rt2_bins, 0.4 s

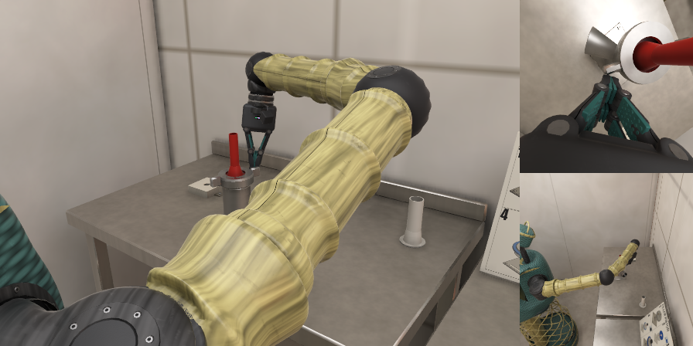R 895 -189 151, -18 10 -98, -7 99 12, 0. Base. Camera -162 -363 545, 92 14 -36, 14 -99 -3

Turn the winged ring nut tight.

0 86 105 128 149 101 127 255 128 128 128
